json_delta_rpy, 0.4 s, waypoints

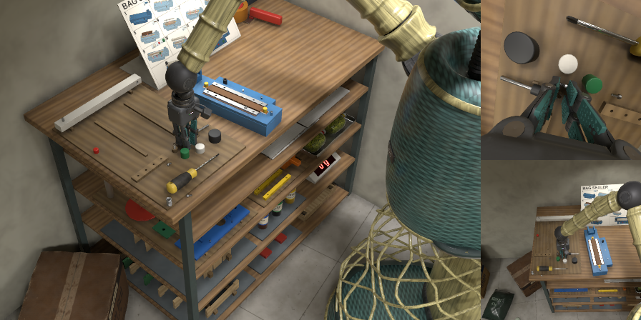R 738 -228 26, 0 0 -100, 64 77 0, 16. Base. Camera 601 1130 1276, -1 -71 -70, -100 1 0

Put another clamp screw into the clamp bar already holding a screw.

{"arm": {"position": {"x": 2.0, "y": 0.0, "z": 20.0}, "rotation": {"roll": 0.0, "pitch": 0.0, "yaw": 6.0}, "grip": 0.11}}
